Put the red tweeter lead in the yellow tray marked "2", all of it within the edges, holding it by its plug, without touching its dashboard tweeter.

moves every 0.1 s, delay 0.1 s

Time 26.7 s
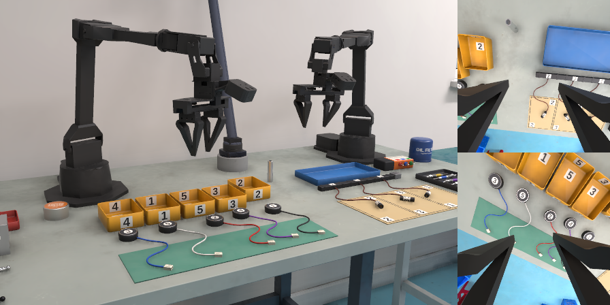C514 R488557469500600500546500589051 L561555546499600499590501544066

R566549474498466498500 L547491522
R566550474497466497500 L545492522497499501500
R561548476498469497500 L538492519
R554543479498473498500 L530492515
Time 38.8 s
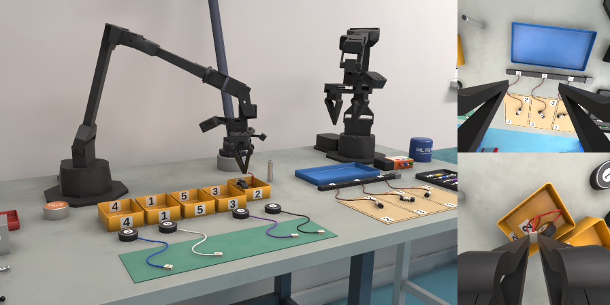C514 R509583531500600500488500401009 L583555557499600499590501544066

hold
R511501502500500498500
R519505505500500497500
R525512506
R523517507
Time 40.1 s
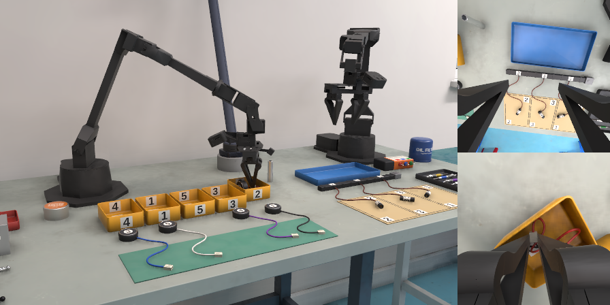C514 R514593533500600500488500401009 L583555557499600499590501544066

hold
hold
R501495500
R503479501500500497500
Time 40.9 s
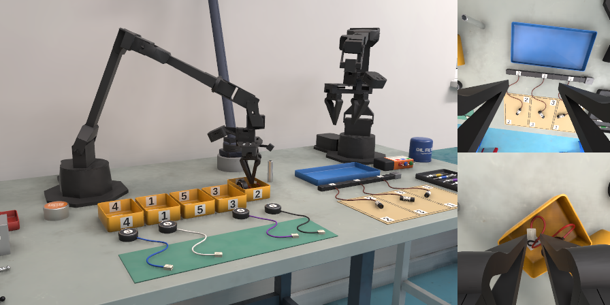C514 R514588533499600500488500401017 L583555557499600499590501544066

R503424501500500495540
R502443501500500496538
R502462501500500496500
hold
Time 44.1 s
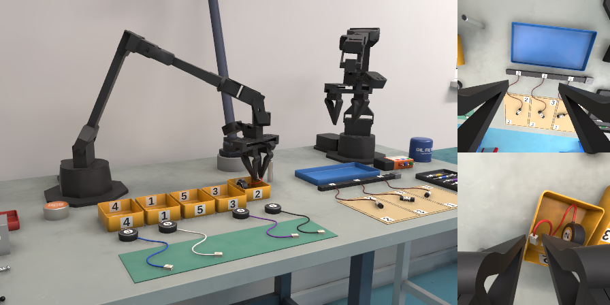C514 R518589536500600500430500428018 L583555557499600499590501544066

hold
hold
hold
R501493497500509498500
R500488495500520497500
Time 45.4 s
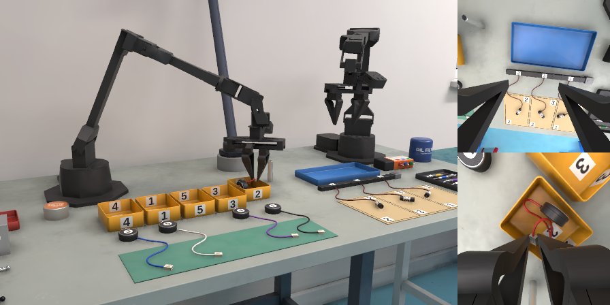C514 R517588531500600500409500541010 L583555557499600499590501545066

R508493490501568497500
R509494490501568498500
R508496490501568498500
R508496489501568498500
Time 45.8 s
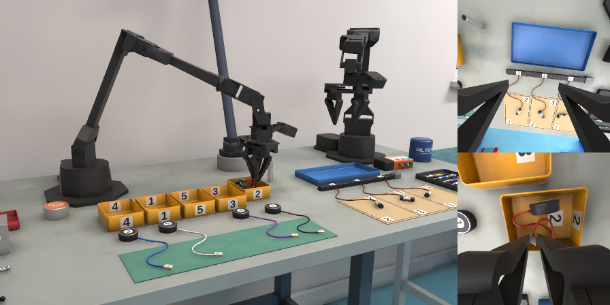C514 R518588528501600500467500594010 L583555557499600499590501545066

R507496490501568498500
R507496490501568498500
R506498491501567498500
R505500492500564498500
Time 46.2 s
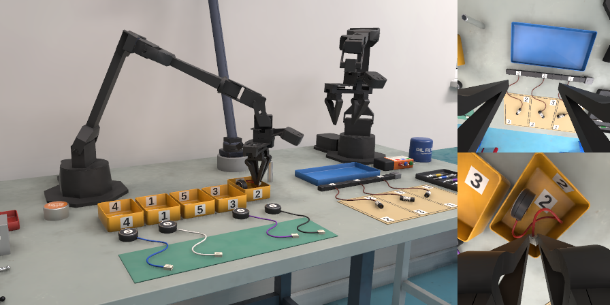C514 R519589525500600500546500589010 L583555557499600499590501545066

R504504494500552498500
R502508496500537499500
R501509498500521499500
R500509498
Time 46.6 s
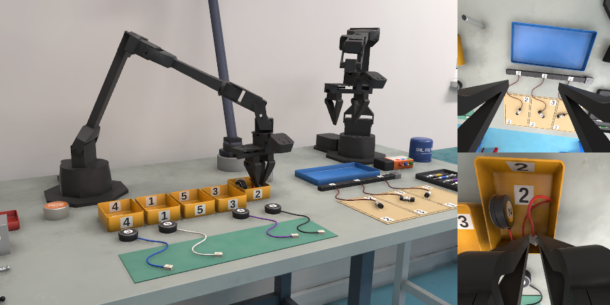C514 R519591523500600500587500549010 L583555557499600499590501545066

hold
R501502499
R501499499
hold
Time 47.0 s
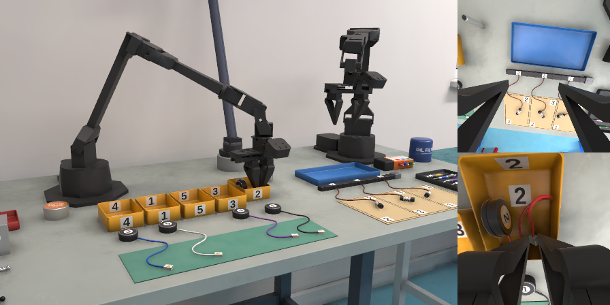C514 R519594523500600500589500545010 L583555557499600499590501545066

hold
R501498499500501499510
R501498499500501499508
hold
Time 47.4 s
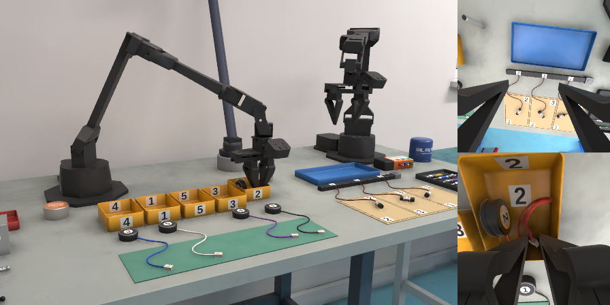C514 R519594523500600500589500545019 L583555557499600499590501545066

hold
R502495499
R504484498500500498500
R506469498500500496500
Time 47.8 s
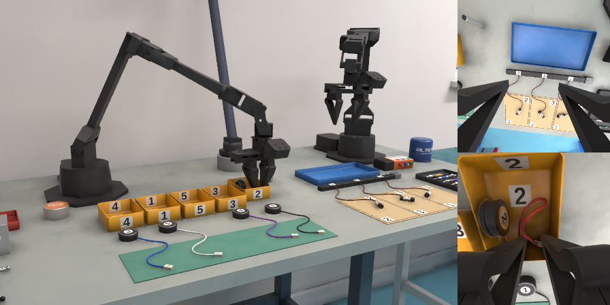C514 R519594523500600500590500545018 L583555557499600499590501545066

R508451498
R509434499500500494540
R507421499500500494540
R505418499500500495540
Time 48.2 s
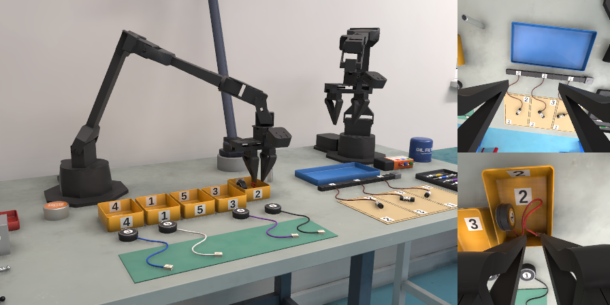C514 R519584523499600500589501545023 L583555557499600499590501545066

R503428499500500495538
R501443499
R501461499
hold
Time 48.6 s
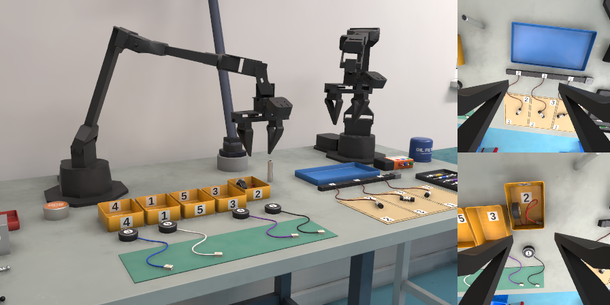C514 R519568523500600500589500545059 L583555557499600499590501545066

hold
hold
hold
hold
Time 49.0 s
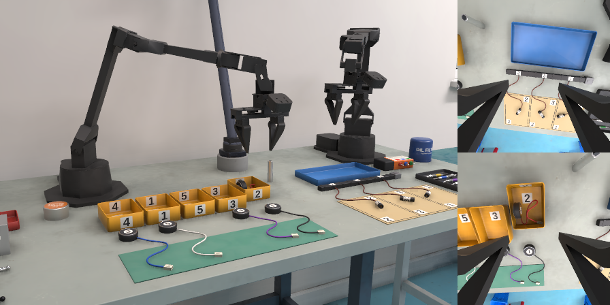C514 R519567523500600500589500545066 L583555557499600499590501545066

hold
hold
hold
hold
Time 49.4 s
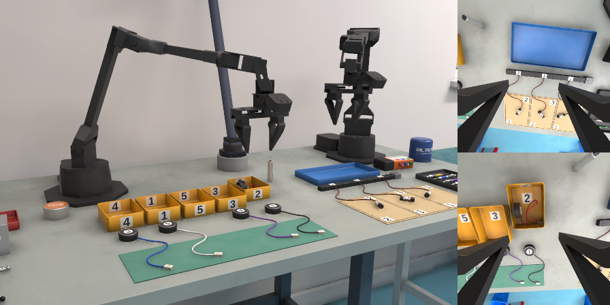C514 R519567523500600500589500545066 L583555557499600499590501545066

hold
hold
hold
hold
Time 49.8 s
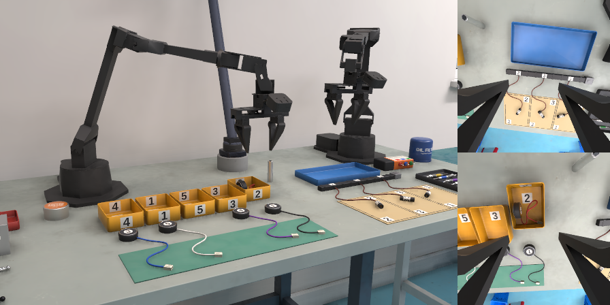C514 R519567523500600500589500545066 L583555557499600499590501545066

hold
hold
hold
hold
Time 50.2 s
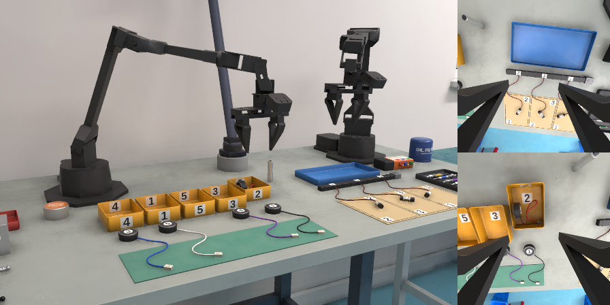C514 R519567523500600500589500545066 L583555557499600499590501545066

hold
hold
hold
hold
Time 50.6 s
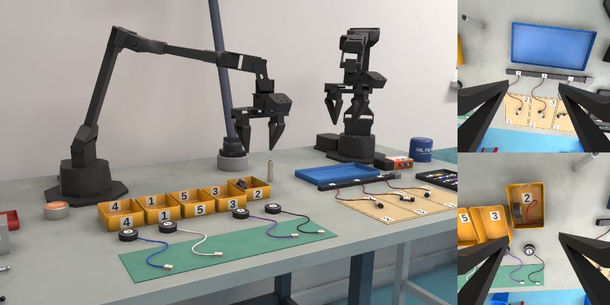C514 R519567523500600500589500545066 L583555557499600499590501545066

done
